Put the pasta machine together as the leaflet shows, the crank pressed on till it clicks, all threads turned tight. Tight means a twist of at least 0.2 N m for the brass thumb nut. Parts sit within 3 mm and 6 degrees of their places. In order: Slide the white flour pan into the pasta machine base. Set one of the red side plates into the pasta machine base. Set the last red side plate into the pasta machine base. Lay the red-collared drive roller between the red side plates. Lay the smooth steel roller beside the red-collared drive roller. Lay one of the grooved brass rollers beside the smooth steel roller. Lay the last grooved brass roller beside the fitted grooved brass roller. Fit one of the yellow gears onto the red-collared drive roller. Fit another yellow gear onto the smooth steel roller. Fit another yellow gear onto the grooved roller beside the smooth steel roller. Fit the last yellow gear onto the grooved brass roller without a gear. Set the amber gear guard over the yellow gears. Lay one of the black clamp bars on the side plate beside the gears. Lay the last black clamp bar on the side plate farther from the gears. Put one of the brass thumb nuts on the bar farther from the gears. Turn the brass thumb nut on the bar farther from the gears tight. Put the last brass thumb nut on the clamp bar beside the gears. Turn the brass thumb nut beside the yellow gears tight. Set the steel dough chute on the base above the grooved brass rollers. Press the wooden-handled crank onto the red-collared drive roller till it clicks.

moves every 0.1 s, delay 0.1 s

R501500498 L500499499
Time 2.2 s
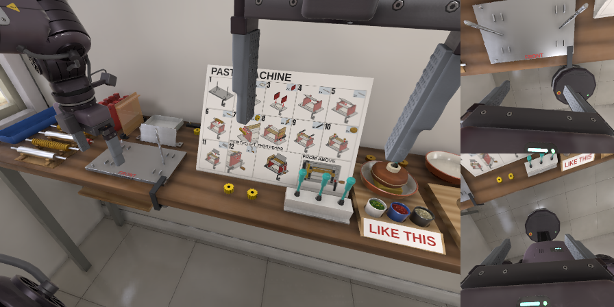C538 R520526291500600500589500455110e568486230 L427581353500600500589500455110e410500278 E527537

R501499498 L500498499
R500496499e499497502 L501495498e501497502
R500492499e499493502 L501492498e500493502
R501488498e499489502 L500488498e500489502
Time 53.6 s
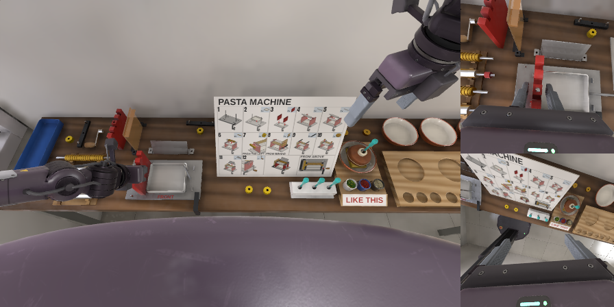C563 R572586316500600500594500535110e621511260 L427671321500587549600500500034e375559257 E500563

L500494499
L500485499
L500478499
L500474499
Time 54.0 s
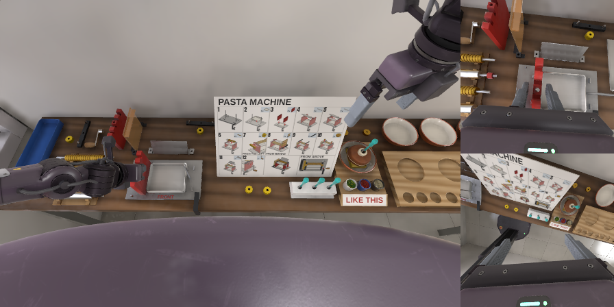C563 R572586316500600500594500535110e621511260 L427665322500587549600500500034e374556254 E500563

L500473499500500500506
L500472499
L496474505
L488480517
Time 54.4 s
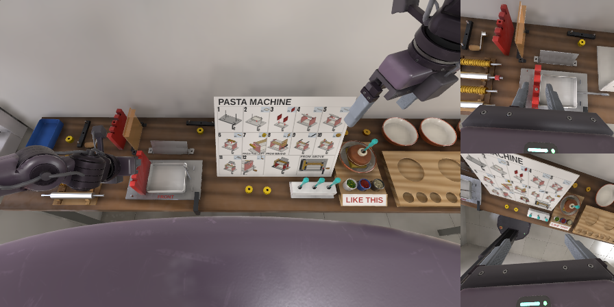C563 R572586316500600500594500535110e621511261 L426653323500587549600500500034e372553247 E500563

L480490529
L474500537
L472506540498500500500e504501525
L472507539496501501500e507500531
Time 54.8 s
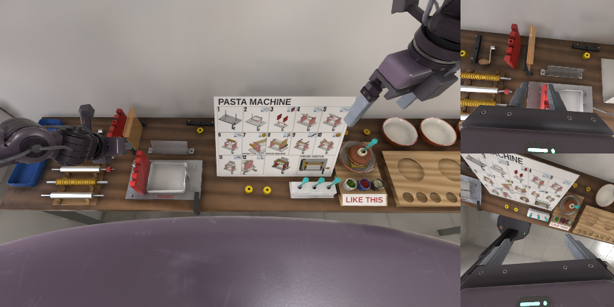C563 R572586316500600500594500535110e621511261 L415652338501588548600499500040e373553253 E500563

L472507539493502501500
L472508537490503501500
L472507536489503501500
L473507535489503501500
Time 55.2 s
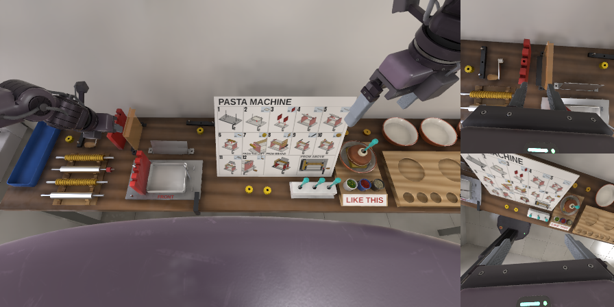C563 R572586316500600500594500535110e621511260 L402656355501594535600500496040e379553269 E500563

L479508529491502501500
L489511517495501500500
L495509507498500500500
L498504500
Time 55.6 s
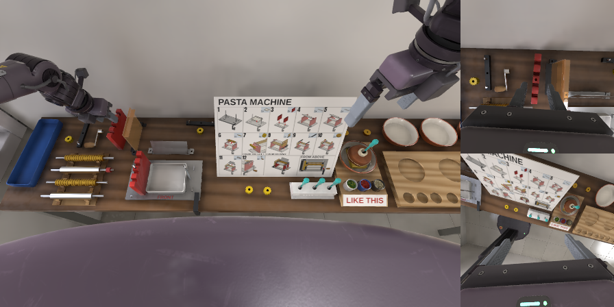C563 R572586315500600500594500535110e621511259 L396661363502597526600499493040e386556280 E500563

hold
hold
hold
L500507502
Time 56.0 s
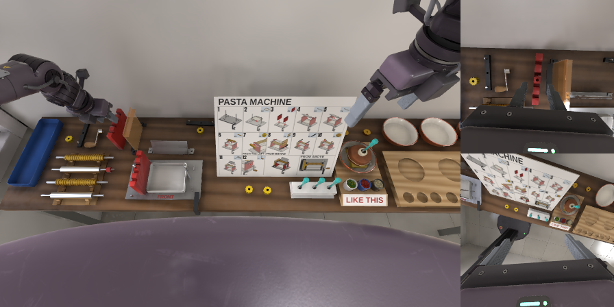C563 R572586315500600500594500535110e621511260 L396661364502597526600500494040e386556281 E500563

L501514503e509506511
L501518503e511508513
L501518504
L501516502
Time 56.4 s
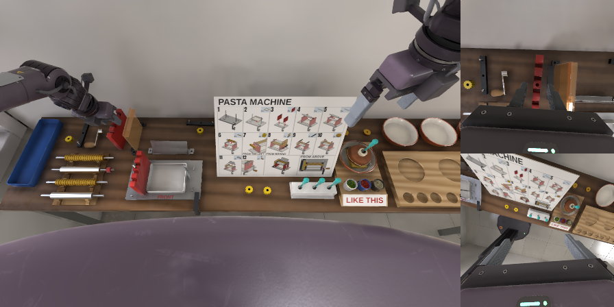C563 R572586315500600500594500535110e621511260 L396668365502597526600500494040e388558284 E500563

L501512502
L500509502
L500508501500500501500
L501504500
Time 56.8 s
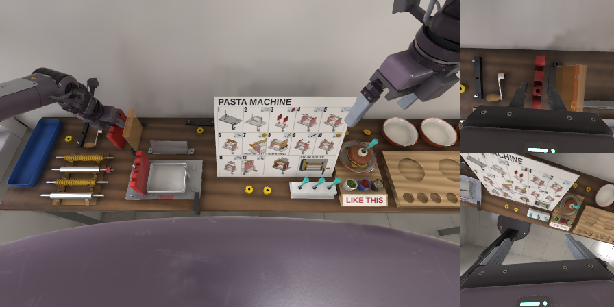C563 R572586315500600500594500535110e621511260 L396674367502597526600500494040e392563287 E500563

hold
L500499498
L500499498501500500460
hold
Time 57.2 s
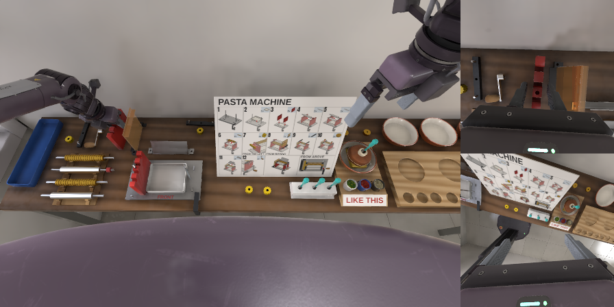C563 R572586315500600500594500535110e621511260 L396674367501597526600500494040e392563287 E500563

hold
hold
hold
L501499499
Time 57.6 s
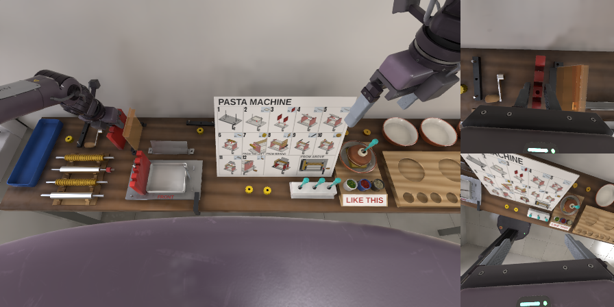C563 R572586315500600500594500535110e621511260 L396674367501596526600500494016e392563287 E500563

hold
hold
L500494499
L500486499
L500476499500500500500
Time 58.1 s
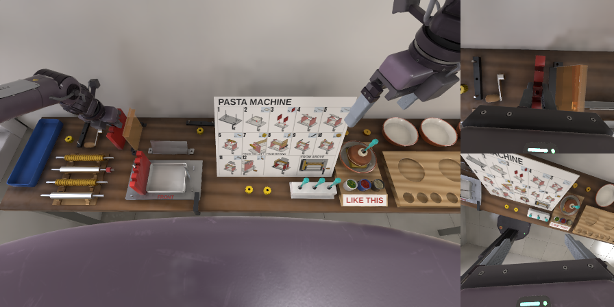C563 R572586315500600500594500535110e621511260 L396672367501596526600500494016e391562286 E500563

L501468498
L501460498e492481495
L502453499500499500500e493477495
L504449499
